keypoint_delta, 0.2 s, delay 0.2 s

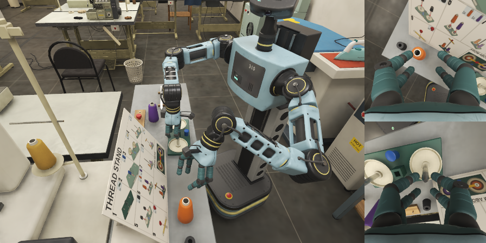R -33 658 675, 1 100 0, -15 1 -99, 21, tips 19 -18 131, 19 19 131, -19 18 131, -19 -17 131. L 27 563 377, -40 88 -25, -54 0 84, 46, tips 19 31 131, 19 -31 131, -19 -31 131, -19 31 131. Base. Camera 754, 0 66 76, 100 -1 0

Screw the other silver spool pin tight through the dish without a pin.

R506500483466500482533500516t500500500i500500500m500500500r500500500 L500500500502500496497500504t500500500i500500500m500500500r500500500 B500500500
